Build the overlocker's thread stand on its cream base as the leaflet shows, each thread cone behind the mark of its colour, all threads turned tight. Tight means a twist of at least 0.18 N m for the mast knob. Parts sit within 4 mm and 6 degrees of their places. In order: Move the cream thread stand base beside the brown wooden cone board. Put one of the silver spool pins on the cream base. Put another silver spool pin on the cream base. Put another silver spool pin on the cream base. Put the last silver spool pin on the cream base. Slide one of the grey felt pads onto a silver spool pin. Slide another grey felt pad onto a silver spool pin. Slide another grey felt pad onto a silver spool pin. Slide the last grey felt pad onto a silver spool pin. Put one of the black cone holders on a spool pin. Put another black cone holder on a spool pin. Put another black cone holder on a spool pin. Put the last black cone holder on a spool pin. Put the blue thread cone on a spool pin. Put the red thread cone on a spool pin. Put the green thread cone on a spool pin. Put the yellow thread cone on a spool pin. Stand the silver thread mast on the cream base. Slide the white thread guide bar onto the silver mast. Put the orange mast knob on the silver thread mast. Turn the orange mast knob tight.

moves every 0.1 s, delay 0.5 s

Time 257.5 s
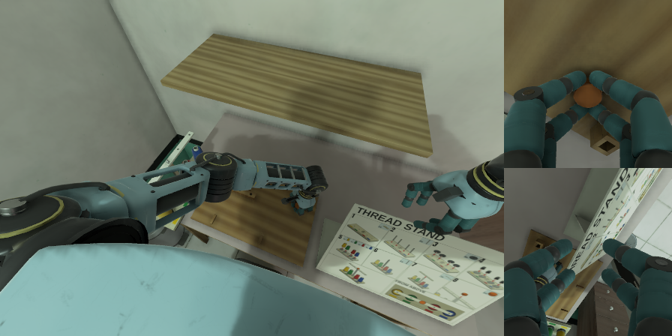C558 R595600281501600500512500401029t519477631i519523631m481523631r481477631e625551212 L546675313501600500467500594002t519509630i519490630m481494630r481507630e476589300 E518558

L425466530499467500500
L424467528499466501500e427482509
L422467526499466501500
L421467522499466501500
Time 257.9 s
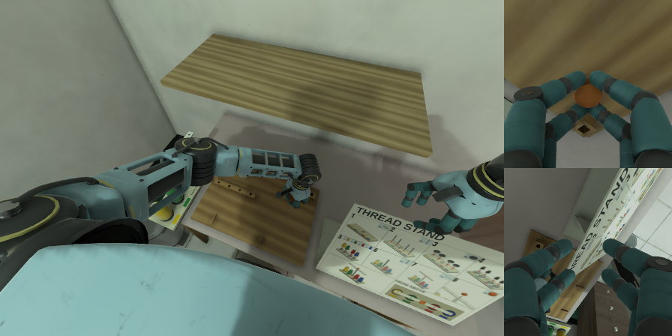C558 R594600281501600500512500401029t519477631i519523631m481523631r481477631e626551212 L535663319501600500451501587002t519509630i519490630m481494630r481507630e458586310 E518558

L420467520499467501500
L420468516499467501500
L420468514499466501500
L419468511499466501500
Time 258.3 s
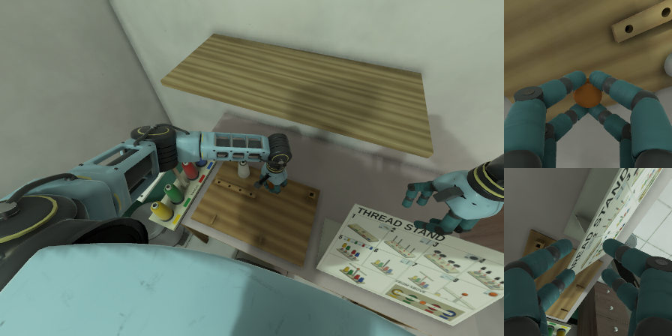C559 R595600281501600500512500401029t519477631i519523631m481523631r481477631e626551212 L516654327502600500427501569002t519509630i519490630m481494630r481507630e441583313 E518558

L419467508499466501500
L418467505499467501500
L418467502499467501500
L418468499499467501500
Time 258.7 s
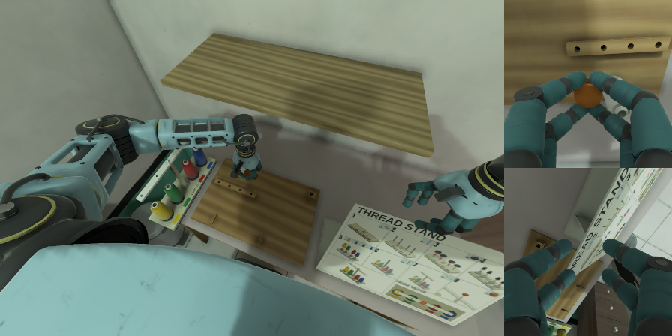C559 R595600281501600500512500401029t519477631i519523631m481523631r481477631e626551212 L490642334502600500407502536002t519509630i519490630m481494630r481507630e414575309 E518558

L419468497499466501500
L421469496499467500500
L425471495499469500500
L438481496500475501500
